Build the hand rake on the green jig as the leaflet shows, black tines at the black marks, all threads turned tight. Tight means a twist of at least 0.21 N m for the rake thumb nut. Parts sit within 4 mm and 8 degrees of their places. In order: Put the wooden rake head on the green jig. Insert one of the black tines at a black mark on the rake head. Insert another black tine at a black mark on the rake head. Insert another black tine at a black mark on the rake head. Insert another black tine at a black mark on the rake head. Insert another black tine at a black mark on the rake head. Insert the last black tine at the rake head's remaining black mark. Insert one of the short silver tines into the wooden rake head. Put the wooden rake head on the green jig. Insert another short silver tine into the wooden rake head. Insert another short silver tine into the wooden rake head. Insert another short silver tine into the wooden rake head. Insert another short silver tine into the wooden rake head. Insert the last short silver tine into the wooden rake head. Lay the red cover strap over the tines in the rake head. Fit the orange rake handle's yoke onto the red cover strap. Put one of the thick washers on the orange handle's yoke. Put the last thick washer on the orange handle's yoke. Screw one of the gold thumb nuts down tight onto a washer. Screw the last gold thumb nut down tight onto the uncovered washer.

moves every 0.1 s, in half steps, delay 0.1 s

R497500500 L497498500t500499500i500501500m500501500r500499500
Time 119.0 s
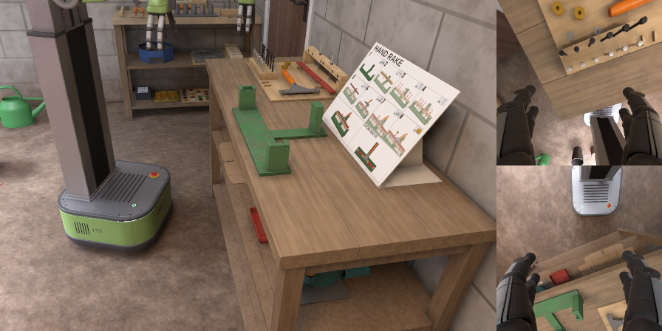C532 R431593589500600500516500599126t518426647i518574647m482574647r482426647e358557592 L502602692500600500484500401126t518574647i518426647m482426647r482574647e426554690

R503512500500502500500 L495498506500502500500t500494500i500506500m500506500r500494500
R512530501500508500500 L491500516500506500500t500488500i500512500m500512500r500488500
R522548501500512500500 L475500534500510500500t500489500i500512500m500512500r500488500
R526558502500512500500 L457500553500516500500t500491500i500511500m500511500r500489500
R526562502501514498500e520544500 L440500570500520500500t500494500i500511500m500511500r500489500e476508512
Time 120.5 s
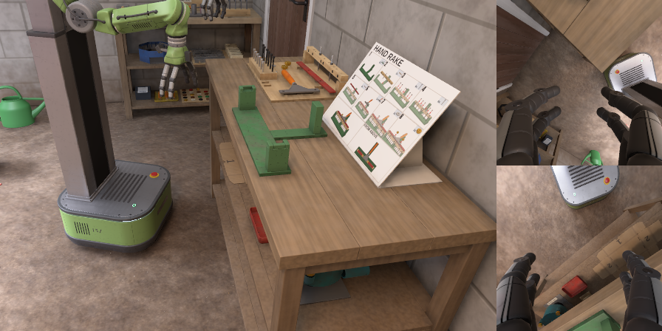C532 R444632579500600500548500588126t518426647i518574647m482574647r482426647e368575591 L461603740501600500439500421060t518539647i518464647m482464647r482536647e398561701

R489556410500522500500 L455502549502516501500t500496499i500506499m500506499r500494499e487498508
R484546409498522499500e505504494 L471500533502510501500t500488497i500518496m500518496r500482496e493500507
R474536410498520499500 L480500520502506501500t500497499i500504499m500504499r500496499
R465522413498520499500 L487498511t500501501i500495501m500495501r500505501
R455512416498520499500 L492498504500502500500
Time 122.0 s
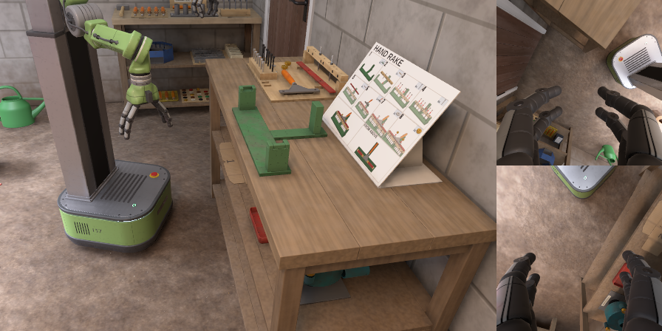C532 R425645531500600500578500562126t518426647i518574647m482574647r482426647e370577584 L452603751500600500430500429054t518535647i518465647m482465647r482535647e395561703

hold
hold
hold
L496498499
R497498500
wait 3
B502500496
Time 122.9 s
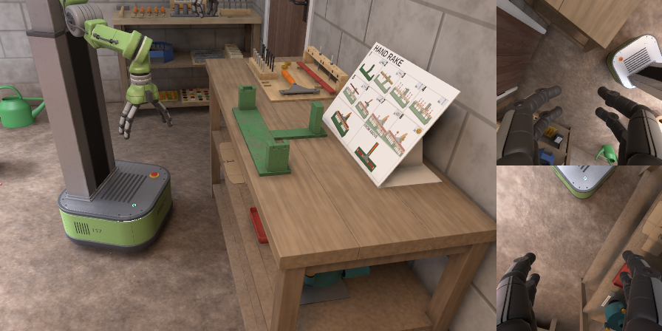C532 R425645531500600500578500563126t518426647i518574647m482574647r482426647e369577584 L452603750500600500430500429054t518535647i518465647m482465647r482535647e395561703

B507500486
B515499472
R501502498 B523498458
B529498445
B534497435
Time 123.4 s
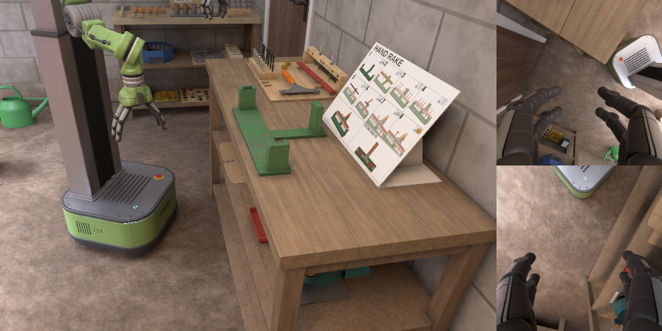C532 R420645523500600500583500555126t518426647i518574647m482574647r482426647e370577582 L467603740501600500424500435054t518535647i518465647m482465647r482535647e404561698

B538496428
B541496424
B541496422
B540496423
B538496428
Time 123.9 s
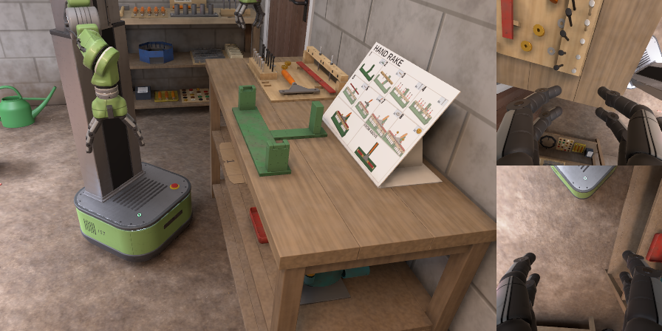C532 R406645502500600500595500531126t518426647i518574647m482574647r482426647e373577572 L509603698500600500409500458054t518535647i518465647m482465647r482535647e435561677

B534497435
B529497444
B523498456
B516499470
B509500484
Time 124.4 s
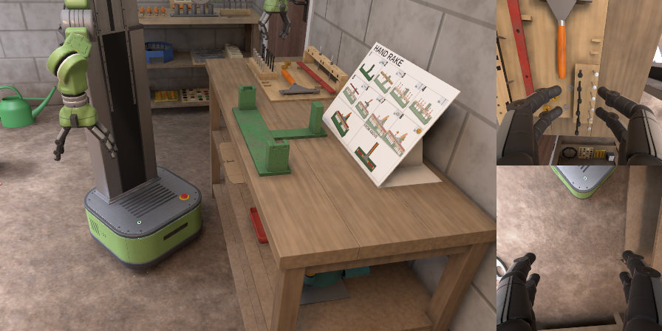C532 R391646489500600500599500511126t518426647i518574647m482574647r482426647e372577564 L531603660500600500403500477054t518535647i518465647m482465647r482535647e456561652

hold
hold
hold
hold
hold
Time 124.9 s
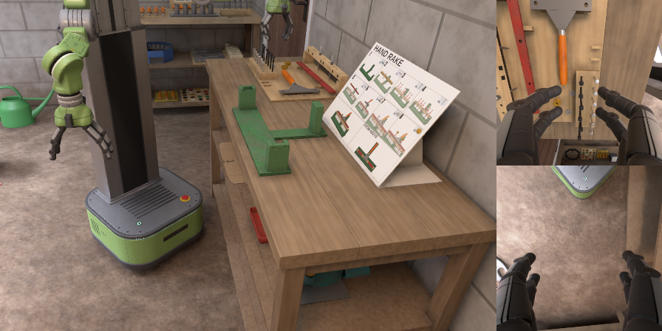C532 R389645489500600500600500509126t518426647i518574647m482574647r482426647e372577563 L532603657500600500402500479054t518535647i518465647m482465647r482535647e458561649

L504498498
L520494502
L541486508
L569478510
L591474511
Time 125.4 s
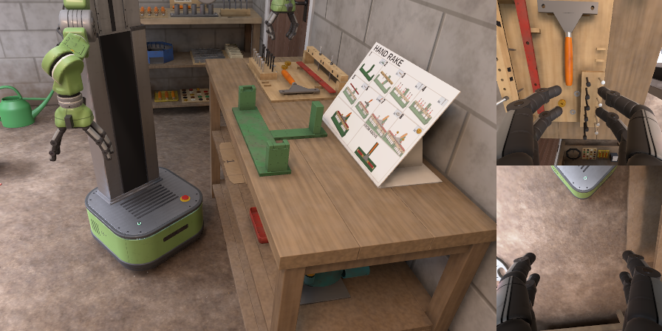C532 R389645488500600500600500509126t518426647i518574647m482574647r482426647e372577563 L538601658500600500402500479054t518535647i518465647m482465647r482535647e463560649

L605470512
L609470513
L609468513
L607466513
Re500498500 L602466512e596450510
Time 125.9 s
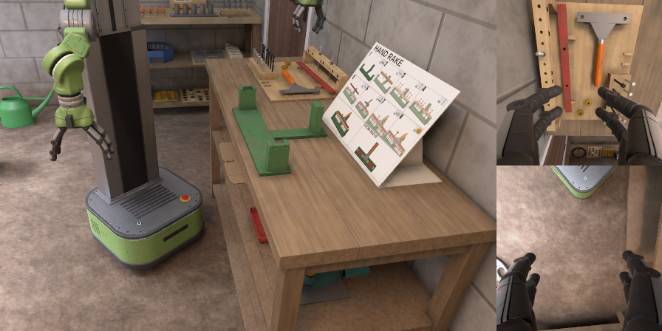C532 R390645488500600500600500509126t518426647i518574647m482574647r482426647e372577563 L566594661499600500402499479054t518535647i518465647m482465647r482535647e489549652

L597470513
L579476510
L557480507
L535486503
L520490502
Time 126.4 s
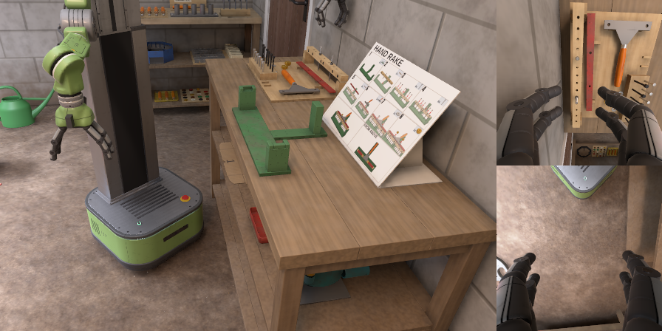C532 R390645488500600500600500509126t518426647i518574647m482574647r482426647e372577563 L587588663499600500402499479054t518535647i518465647m482465647r482535647e510534655

L507494500500502497500
hold
hold
hold
R499502502 L500502500m500498500
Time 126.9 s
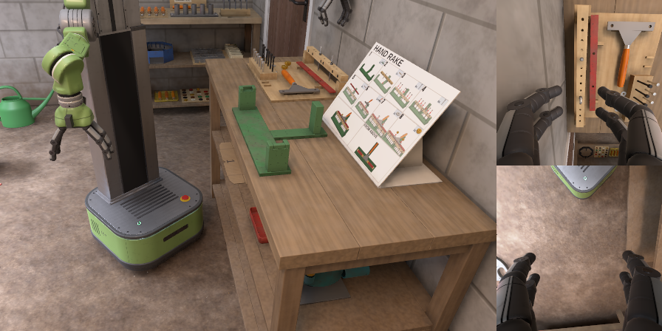C532 R389645488500600500600500509126t518426647i518574647m482574647r482426647e372577563 L589588663500600500402500479053t518535647i518466647m482466647r482535647e512532655

R497512500e500514497 L500512500i500498500e503510500
R497528500e500530497 L499526502e503524500
R500542500e501546498 L499546502500500503500i500497499m500497499e506540499
R502552501e500552500 L500554500e503548500
R500560500e500554500 L500564500e503552500
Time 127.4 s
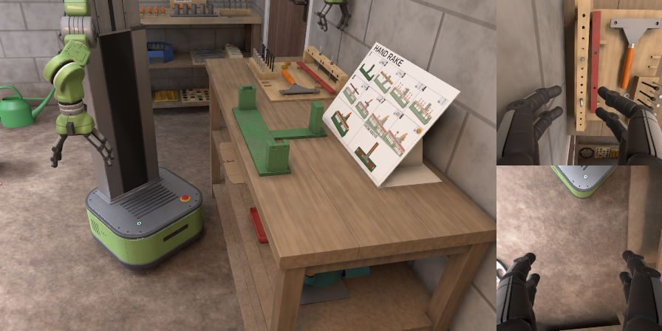C532 R389652488500600500600500509126t518426647i518574647m482574647r482426647e372582563 L589594663501600500402501479054t518535647i518466647m482466647r482535647e512537655

R500556500e500552500 L500560500m500497500e504546501
R500550500e500550500 L499556502e506540502
R500546503e500546500 L500550503i500498500e506538502
R500544503e500546500 L500550503e509536501
R500542503e500546500 L500544503e507536500
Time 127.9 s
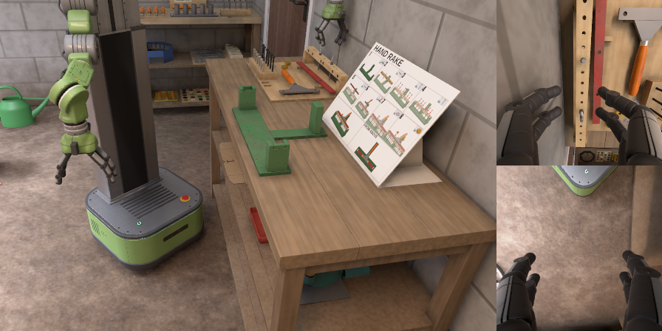C532 R389666488500600500600500509126t518426647i518574647m482574647r482426647e372596563 L589608663502600500402502480054t518535647i518465646m482465646r482535647e512551654

R500544500e500546500 L500548500e509534501
R500542500e500544500 L502546501i500498501e507534500
R500534500e500542500 L500538500e509530501
R500520503e500532500 L500524503e509518501
hold
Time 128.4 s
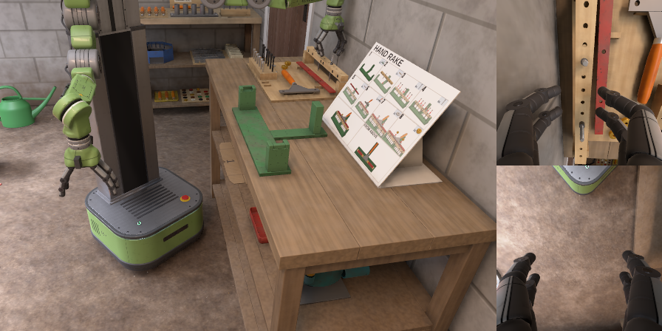C532 R389677488500600500600500509126t518426647i518574647m482574647r482426647e372607563 L589618663502600501402502479055t518535647i518464647m482465646r482535647e512563654

hold
hold
R500500500
R500500500 Li500500499
Lm500496500
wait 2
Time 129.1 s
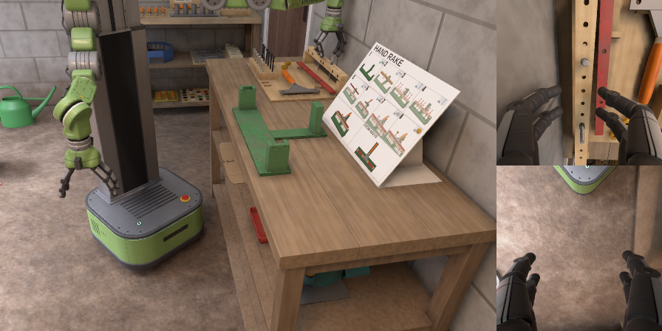C532 R389677488500600500600500509126t518426647i518574647m482574647r482426647e372609563 L589619663502600501402502479053t518535647i518466646m482465647r482535647e512565654

hold
Li500498500
L498506503
L494520505498498506500
L488532506497498508500t500496500i500503500m500503500r500496500
L489534505t500495500i500504500r500495500
L490530503t500495500i500505500m500505500r500495500
L494524501499500502500t500497500i500504500m500505500
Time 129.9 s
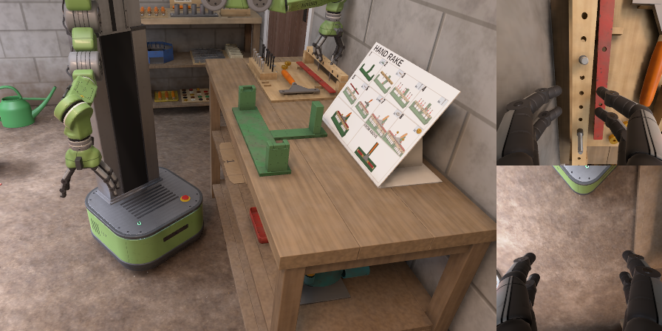C532 R390677488500600500600500509126t518426647i518574647m482574647r482426647e372609563 L588624664499600500402499479050t518532647i518467646m482466647r482532647e512566655

L494518501t500495499i500506499m500507499r500493498
Lt500499500i500500501m500501500r500499500
Li500501500m500501500
Lt500499500m500500501r500500501
Lt500493500i500507500m500507500r500494500
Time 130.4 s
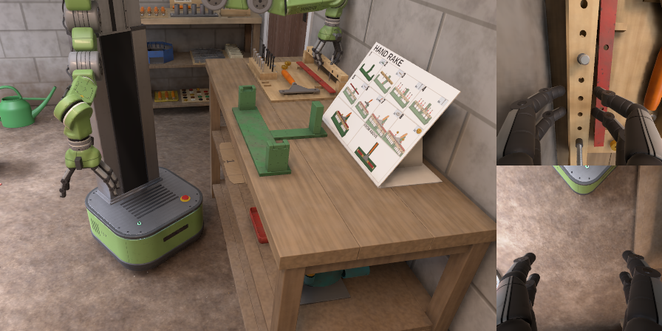C532 R390677488500600500600500509126t518426647i518574647m482574647r482426647e372609563 L587629664498600499402498479042t518528647i518471647m482471646r482528646e512567655

Lt500490500i500511500m500511500r500490500
Lt500493498i500510498m500510497r500490497
Lt500483493i500525490m500525490r500474490
Lt500472485i500539477m500539477r500460477
Lt500468482i500544472m500544472r500455471
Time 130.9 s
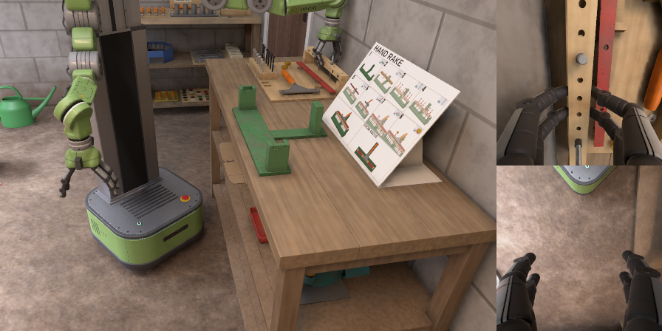C532 R390677488500600500600500509126t518426647i518574647m482574647r482426647e372609563 L587629664498600499402498479026t518521646i518479646m482479646r482520646e512567655

hold
Lr500457472
hold
Lt500470484
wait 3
L496494499
hold
L496494499
hold
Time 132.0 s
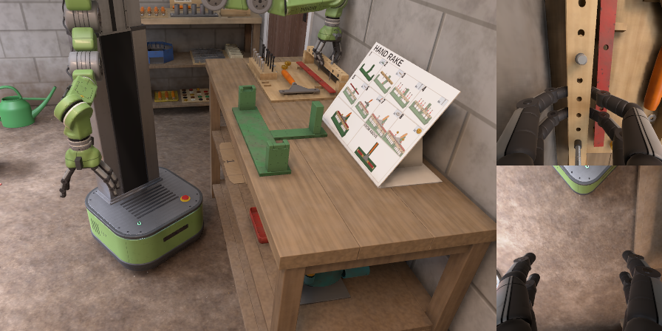C532 R390677488500600500600500509126t518426647i518574647m482574647r482426647e372609563 L587629664498600499402498479023t518519645i518480645m482480645r482519645e512568655

hold
R497498500 L497494500
R497488500e501488498 L497484500e501488498
R498472499e501472498 L496468499e501472498
R498456499e501458498 L497450498e501456498
R497446500e501452498 L496440499e501448498
R497444500e500450500 L497436500e503446500
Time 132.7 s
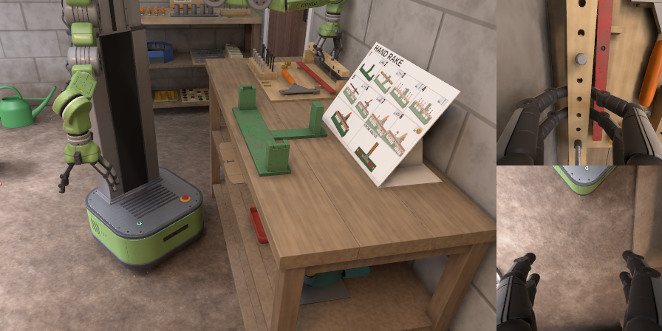C532 R390672488500600500600500509126t518426647i518574647m482574647r482426647e372604563 L587623664498600499402498479023t518519645i518480645m482480645r482519645e511563655

R498448499e501450498 L497442500e503448500
R497454500e501452498 L496452499e501452498
R497458500e501454498 L496454499e501452498
R497466500e501456498 L496462499e500456500
R498478499e501470498 L497474500e501472498
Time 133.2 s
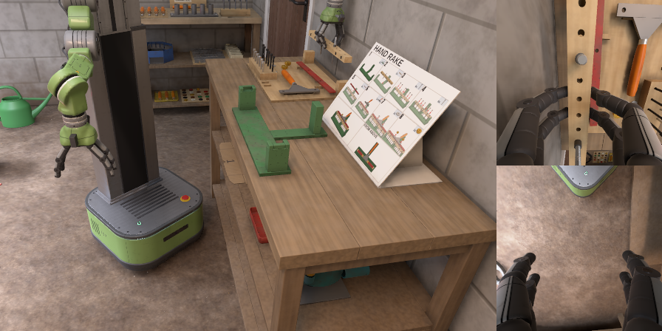C532 R389659488500600500600500510126t518426647i518574647m482574647r482426647e372592563 L587610664498600499402498479023t518519645i518480645m482480645r482519645e511550655

Le501490498
R497500500
hold
hold
L494494498
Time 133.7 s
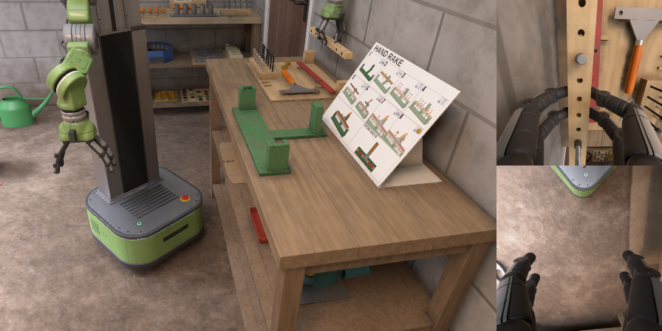C532 R390656488500600500600500509126t518426647i518574647m482574647r482426647e372588563 L587607664498600499402498479023t518519645i518480645m482480645r482519645e512547655

L483496483
L471496462
L456498438
L444496420
L437498410
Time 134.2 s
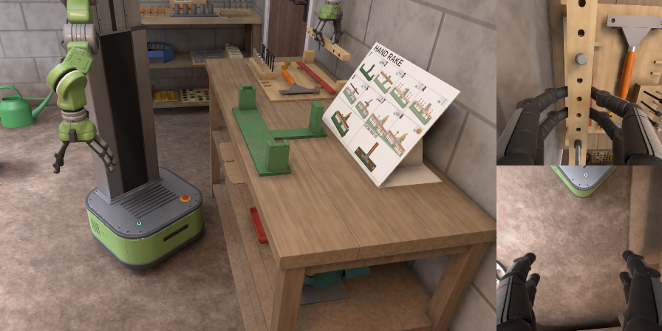C532 R390656488500600500600500509126t518426647i518574647m482574647r482426647e372588563 L582607657498600499402498479023t518519645i518480645m482480645r482519645e506551652

L435498406
L435498406
L435498406
L438498405e454516462
L440498402e458516462
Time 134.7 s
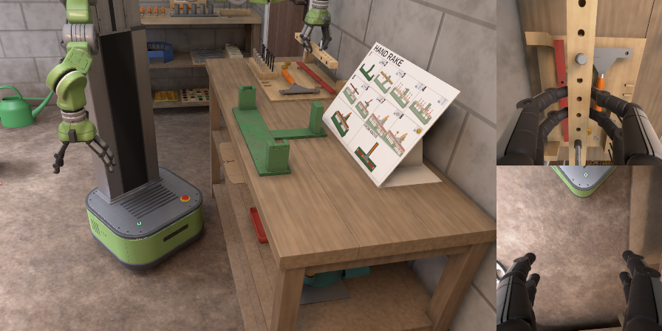C532 R389656488500600500600500509126t518426647i518574647m482574647r482426647e372588563 L567607633499600499402499479023t518519645i518480645m482480645r482519645e492559641

L441500401
L444498400
L447500400
L450498399
L451500398
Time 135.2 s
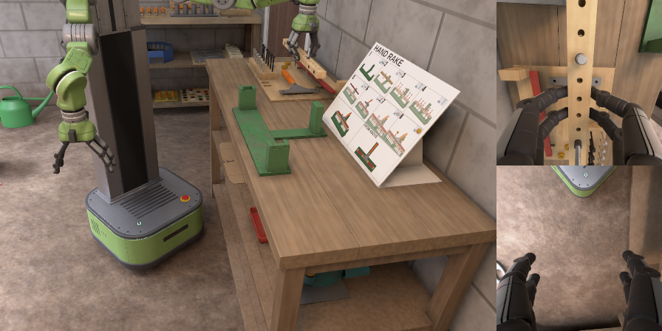C532 R389656488500600500600500509126t518426647i518574647m482574647r482426647e372588563 L552608608498600500402498479023t518519645i518480645m482480645r482519645e481561632

L451498398
L452498399e485498462
L451498400e488498459
L451498400e489494457
L452498399e491490454
